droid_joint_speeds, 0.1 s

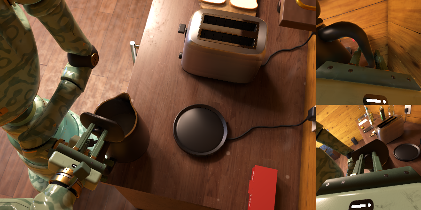R joints 70 -7 -73 54 -73 86 -93, 375 207 330, -58 75 -30, 81 53 -24, 23. L joints 9 12 -54 101 76 115 20, 420 174 157, 78 60 -19, 48 -76 -44, 37. Torso joints 531. Camera 645 218 1045, -33 19 -93, 53 85 -2

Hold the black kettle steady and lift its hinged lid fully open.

[-0.10, -0.04, 0.07, -0.28, 0.14, 0.26, -0.41, 1.00, 0.00, 0.00, 0.00, 0.00, 0.01, 0.00, 0.00, 1.00, 0.000]
